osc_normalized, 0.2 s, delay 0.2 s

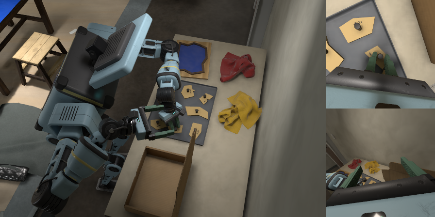R 456 -272 1210, 89 41 -21, 42 -90 5, 110. L 471 -70 838, 23 -24 -94, -73 -68 -1, 23. Base. Camera 558 -897 2180, -10 57 -82, 99 12 -3

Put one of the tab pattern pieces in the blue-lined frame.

[0.000, 0.000, 0.000, 0.000, 0.000, 0.000, -1.00, 0.000, 0.001, -0.003, 0.004, 0.001, 0.000, 0.71, 0.000, 0.000, 0.000]
